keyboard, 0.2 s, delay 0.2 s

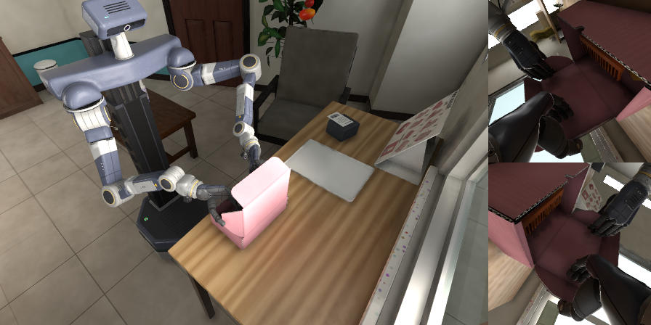R -56 670 438, 48 21 -85, 87 0 49, 48, tips 15 16 124, 21 79 126, 4 79 125, -12 80 122, -27 81 109. L 96 670 605, 84 21 -51, 52 0 85, 45, tips 15 -13 125, 21 -73 126, 4 -74 125, -13 -74 122, -28 -76 109. Base. Camera 1621, -2 70 71, 100 2 0

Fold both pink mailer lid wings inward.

R> x2 thumb 0 -1 0 L> w2 e3 x9 index 0 4 0 middle 0 3 0 ring 0 3 0 little 0 3 0
